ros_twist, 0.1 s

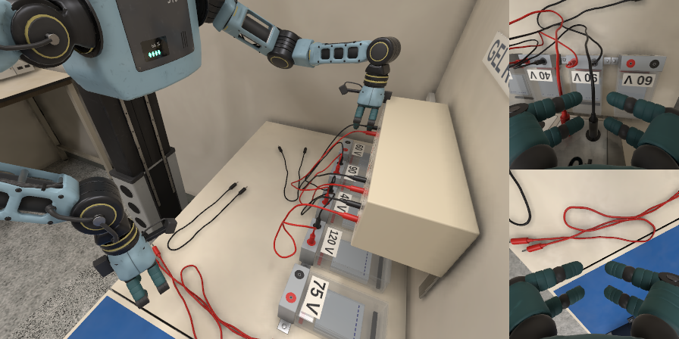R 280 -342 87, 14 0 -99, 89 -44 13, 24, tips 19 -20 109, 19 20 109, -19 20 109, -19 -20 109. L 567 276 187, 2 -14 -99, -1 99 -14, 27, tips 19 22 109, 19 -21 109, -19 -20 109, -19 20 109. Base. Camera 582 -469 580, -36 69 -63, 89 45 -2

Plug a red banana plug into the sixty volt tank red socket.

right_twist: {linear: {x: -0.006, y: 0.001, z: 0.002}, angular: {x: 0.00, y: 0.00, z: 0.00}}
right_gripper: {position: 0.024}
right_thumb: {thumb_x: 0.000, thumb_y: 0.000, thumb_z: 0.000}
right_index: {index_x: 0.000, index_y: 0.000, index_z: 0.000}
right_middle: {middle_x: 0.000, middle_y: 0.000, middle_z: 0.000}
right_ring: {ring_x: 0.000, ring_y: 0.000, ring_z: 0.000}
left_twist: {linear: {x: -0.004, y: 0.000, z: 0.002}, angular: {x: 0.00, y: 0.00, z: 0.00}}
left_gripper: {position: 0.024}
left_thumb: {thumb_x: 0.000, thumb_y: 0.000, thumb_z: 0.000}
left_index: {index_x: 0.000, index_y: 0.000, index_z: 0.000}
left_middle: {middle_x: 0.000, middle_y: 0.000, middle_z: 0.000}
left_ring: {ring_x: 0.000, ring_y: 0.000, ring_z: 0.000}
cmd_vel: {linear: {x: 0.000, y: 0.000}, angular: {z: 0.00}}
